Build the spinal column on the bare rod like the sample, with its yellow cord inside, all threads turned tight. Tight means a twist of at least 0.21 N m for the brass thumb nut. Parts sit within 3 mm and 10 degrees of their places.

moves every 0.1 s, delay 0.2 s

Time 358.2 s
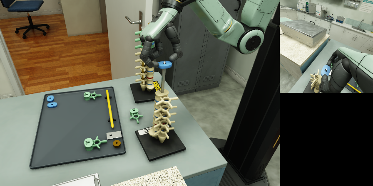C537 R525586398523594473409510460021t522528629i522584631m508553581r486549572e604583444

R500533500
R500538500
R501533500
R500524500i501497499
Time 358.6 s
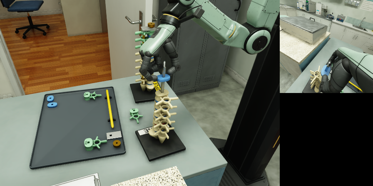C537 R524600398523593473409511460021t522528629i522584631m508553581r486549572e611584445

R500516500
R501510500
R501505500i500497499
R500501500
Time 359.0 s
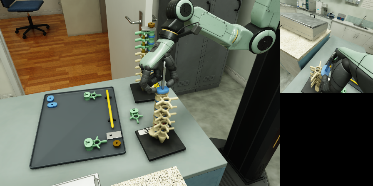C537 R524610398523593473409510460021t522528629i523584631m508553581r486549572e616584447

R500500500
hold
Ri500498500
Rt500501500i500499500
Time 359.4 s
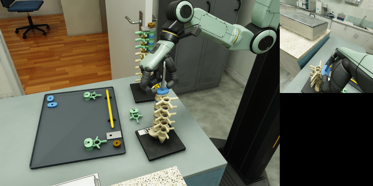C537 R524611398523594473409510460021t522528629i523584631m508553581r486549572e617584447

Rt500499500i500501500
hold
Rt500498500i500501500
Rt500498500i500501500
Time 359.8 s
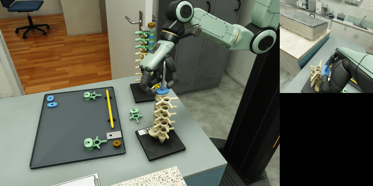C537 R524610398523594473409510460022t522528629i522585631m508553581r486549572e617584447

Rt500496500i500503500
Rt500496500i499505500m500500502r500500502
Rm500499505r500499505
Rm500499506r500499506
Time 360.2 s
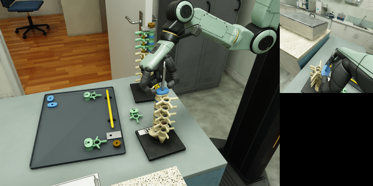C537 R525610398522594473409510460028t522524629i522588631m508553582r486549573e617584447

R500498501m500500505
R498489505t500500499m500500503r500500503
R496480509m500500502
R494480513
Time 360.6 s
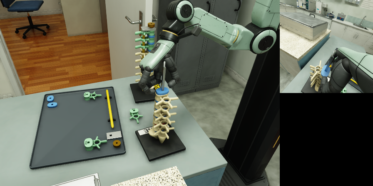C537 R524610398523594473409510460030t522522629i522590631m508552588r486548578e617584447

R494486514
R496493509
hold
R500500500
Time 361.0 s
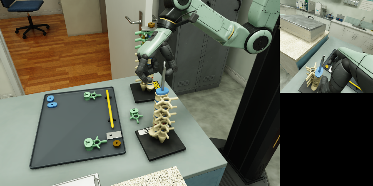C537 R522602403522594473409510460029t522522628i522590631m508552589r486548579e612584446

hold
hold
Rt500498505i499503506
Rt502490515i498514515
Rt501477519i498527517
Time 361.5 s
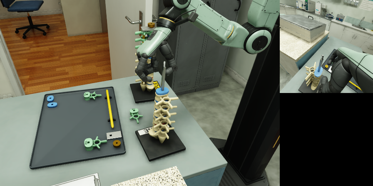C537 R522602404522594473409510460030t522522628i522590631m508552589r486548580e612584446

Rt498470514i499529510
Rt500474505
Rt497486500i500508500
hold
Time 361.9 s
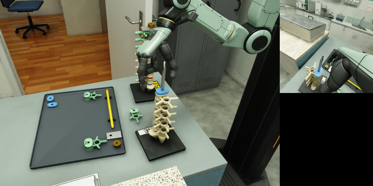C537 R522602404522594473409510460064t522501648i519617649m508552589r486548580e612584446

hold
hold
hold
hold
hold
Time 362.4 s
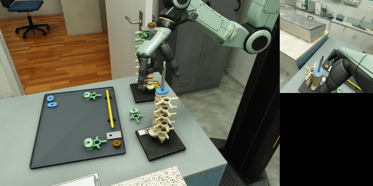C537 R522602404522594473409510460082t519487648i519625648m508552589r486548580e612584446

R488502500499498501500t500505501i500494502
R474504500499495502500t500508501i500490502
R461504502498493502500t500511501i500488501
R452505504497491502500t500511500i500489500
R448507502497491503500t500511500i500490500
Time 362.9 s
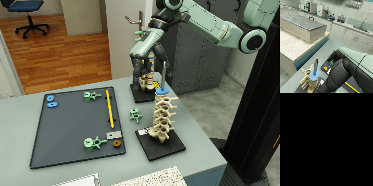C537 R514603404522594473411508455072t520493649i519617650m508552589r486548580e607583446

R448509498497492504500t500511500i500490500
R451512493498493504500t500506500i500495500
R454515490499494504500t500505500i500496500
R457516488499495503500t500504500i500497500
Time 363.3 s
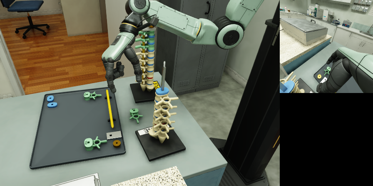C537 R489608403523593472419502442051t520508649i519603650m508552589r486548580e581577445

R460516488500496503500t499500500i500499500
R464515489500496503500t500504500i501495500m500500499r500500499
R468513491499497503500t500501500i500499500m500500501r500500501
R470512492500498503500t500502500i500499500r500500501
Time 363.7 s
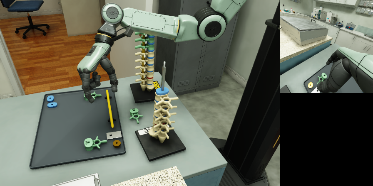C537 R472614399523593472423500436047t519510649i519601650m508552589r486548580e567570444

R473511492500499502500m500500501r500500501
R476509494500499502500
R484506497
R494502499
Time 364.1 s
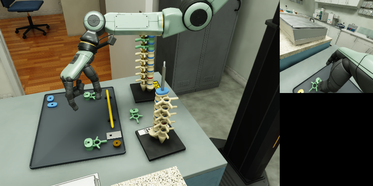C537 R458620395522594473426497433045t519512649i520600650m508552590r486548580e550557442

hold
hold
R500500499
hold
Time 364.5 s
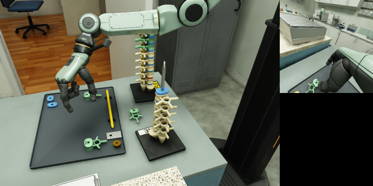C537 R457620395521594473426497433045t519512649i520600650m508552590r486548580e548556441

hold
R500502500
R501506501e499505500
R500513500e500513500
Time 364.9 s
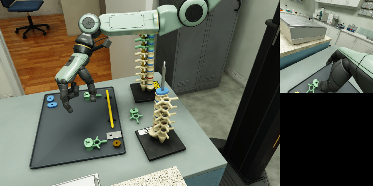C537 R456621395521594473426497433045t519512649i520600650m508552590r486548580e549556441

R500520500e499519500
R499525500e499519500
R499524500e499519500
R500521500e500520500
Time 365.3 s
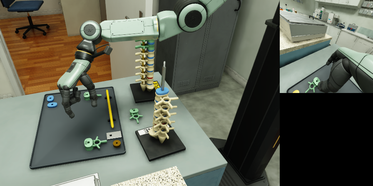C537 R456628395521594473426497433045t519512649i520600650m508552590r486548580e548561441

R501518500e500521500
R501518500e500520500
R500520500e500519500
R500519500e500519500
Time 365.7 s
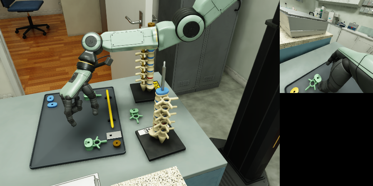C537 R457638395521594473426497433045t519512649i520600650m508552590r486548580e548572441

R500517500e500519500
R500518500e500519500
R500517500e500520500
R500512500e501520500
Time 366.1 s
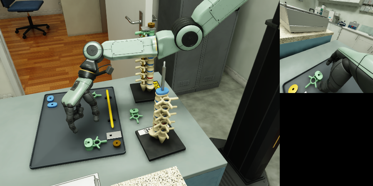C537 R456646395521594473426497433045t519512649i520600650m508552590r486548580e548578441

R500506500e501512500
R500501500
hold
hold
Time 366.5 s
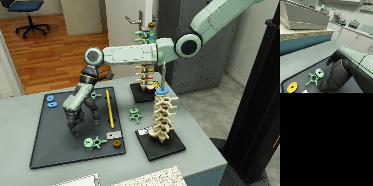C537 R456650395521594473426497433045t519512649i520600650m508552590r486548580e549586441

hold
R504506495
R509512490
R510518490
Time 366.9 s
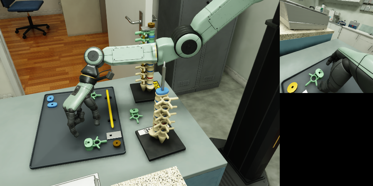C537 R456650395520594473426497433045t519512649i520600650m508552590r486548580e549585441

R508521492
R504521495
R501519499
R499514500
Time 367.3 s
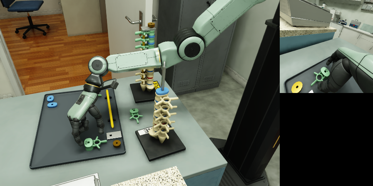C537 R460659390521594473426497433045t519512649i520600650m508552590r486548580e551587440

R500510500
hold
hold
hold
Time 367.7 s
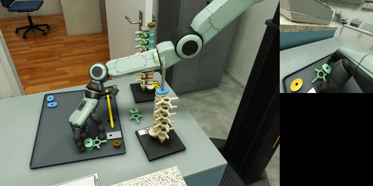C537 R460664390521594473426497433045t519512649i520600650m508552590r486548580e549585439

Rt500502500i500499500
Rt500505500i500495500
Rt500505500
Rt500505500i500495500
Rt500504500i500495500
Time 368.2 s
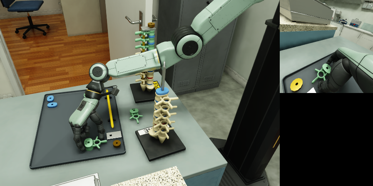C537 R460664390521594473426497433039t519515649i520596650m508552590r486548580e549585439

Rt500504500i500495500
Rt500504500i500495500
Rt500503500m500500499r500500499
Rt501509499i501491499m500500497r500500497
Rt501515498i502486498m500499496r500500496
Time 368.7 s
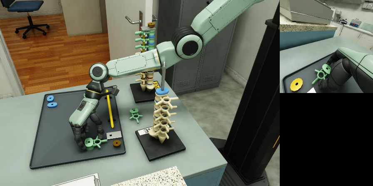C537 R460664390521594473426497433035t519518649i519592650m508552589r486549580e549585439

R500499500t501515498i502485498m500500496
R500492500t501517497i502483497m500500496r500500496
R500484500m500500496
R500480500m500500496r500500497
R500480500t501516498m500500496r500501497
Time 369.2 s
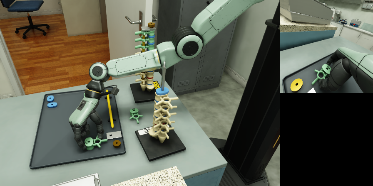C537 R460663390521594473426497433032t519520649i520591650m508552585r486549576e549586439

R500488500
Rm500500496r500501497
hold
Rm500501497r500501497
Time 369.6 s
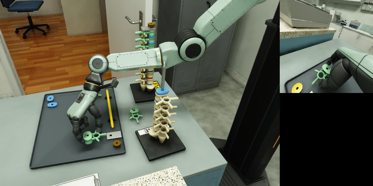C537 R460655390520594473426497433032t519520649i520591650m508552580r486550572e552588440

R500499500
R500496500e500496501
R500490500m500501499r500501499e500490501
R500484500e500483501
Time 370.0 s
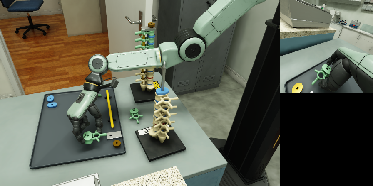C537 R460655390521594473426497433033t519520649i520591650m508553576r486550569e552588440

R501479501e500480501
R501474500e501480501
R500475500e501480500
R500478500e499479500
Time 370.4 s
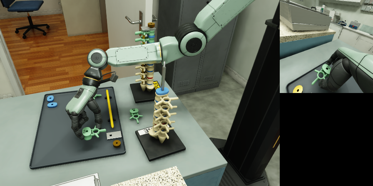C537 R460648390521594473426497433033t519520649i520591650m508554576r486551568e552582440

R500479500e499479500
R500479500e499479500
R500478500e499479500
R500480500e499479500
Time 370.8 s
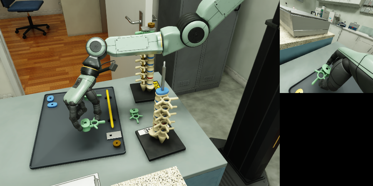C537 R460637390521594473426497433033t519520649i520591650m508554576r486551568e552570440

R500481500e499479500
R500480500e500480500
R500479500e500480500
R500482500e499479500
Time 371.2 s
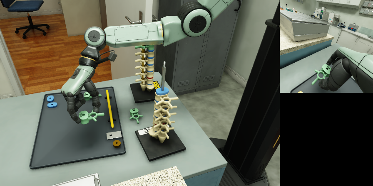C537 R460629390521594473426497433033t519520649i520591650m508554576r486551568e552563440

R500487500e498479500
R500493500e499487500
hold
hold
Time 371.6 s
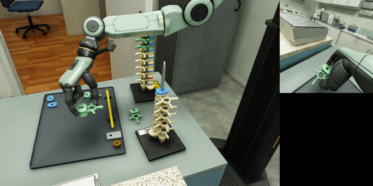C537 R460620390521594473426497433033t519520649i520591650m508554576r486551568e551553440

hold
hold
R501498500
R506496501499504500500
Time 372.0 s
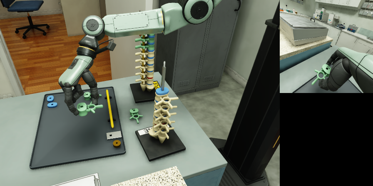C537 R460620390521594473426497433033t519520649i520591650m508554576r486551568e552553440

R511493502499508500500
R514489503500510500500
R516485504500512500500
R518484504500514500500
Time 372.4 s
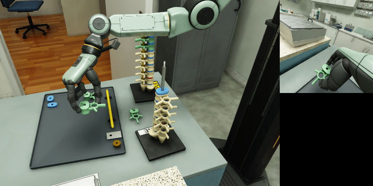C537 R463618391518594470421496439033t519520649i520591650m508554576r486551568e557558440

R520481503500515499500
R521478503500515499500
R522475504500516500500
R523473505500517500500
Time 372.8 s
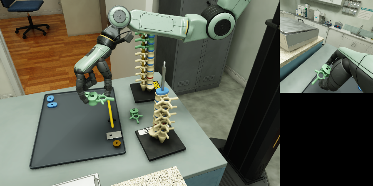C537 R471610393511594467409496458033t519520649i520591650m508554576r486551568e573567441

R524470506500518499500
R525469506500518499500
R525468506500517499500
R526467508500517499500
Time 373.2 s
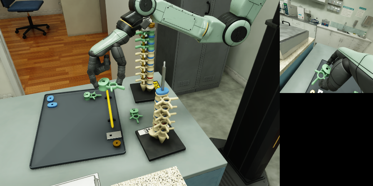C537 R481597395502594465401496485033t519520649i520591650m508554576r486551568e588574441

R528468508500517499500
R530470509500517499500
R531472509501517499500
R533474509501517499500
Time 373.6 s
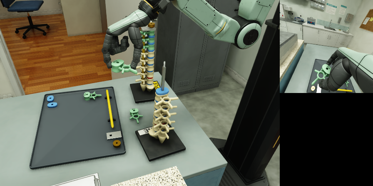C537 R495581399491593465401496515033t519520649i520590650m508554576r486551568e600577441

R534480509501517499500
R535485508501517499500
R537491507501517499500
R537497506501517499500
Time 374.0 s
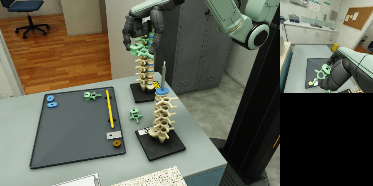C537 R508572403483593469408496538033t519520649i520590650m508554576r486551568e605577441

R535503504500516499500
R531506502500514498500
R524507501501511498500
R515506500501507499500
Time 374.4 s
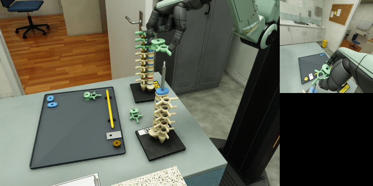C537 R525571406475593474422496563033t519520649i520590650m508554576r486551568e616578445

R506504500
R501502500
hold
R500500499500500499500
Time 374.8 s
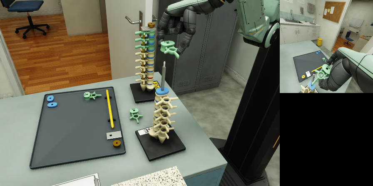C537 R529573407474594477427496568033t519520649i520590650m508554576r486551568e618579446

hold
hold
R498501493
R496502485
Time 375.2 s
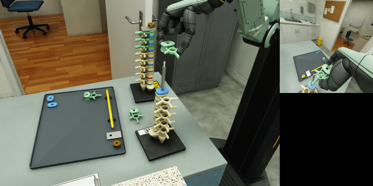C537 R529573407474594477427497568033t519520649i520590650m508554576r486551568e617579446

R495503480
R495503478500501500500
R496502482
R497502487
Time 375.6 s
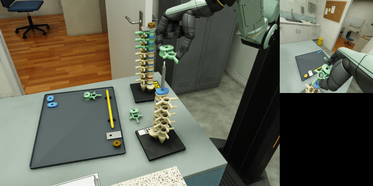C537 R528574400474594477427497568033t519520649i520590650m508554576r486551568e614578443

R498504494
R500507499
R500509500
R500511500
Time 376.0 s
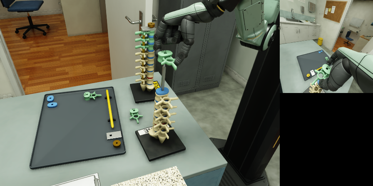C537 R526576395474594477427497569033t519520649i520590650m508554576r486551568e612578440

R500514500
R500516500
R500519500
R501524501
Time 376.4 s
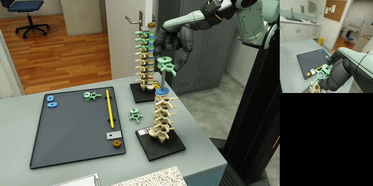C537 R526582395474594477427497568033t519520649i520591650m508554576r486551568e614578442

R500530500
R500535500
R500530500
R500523500
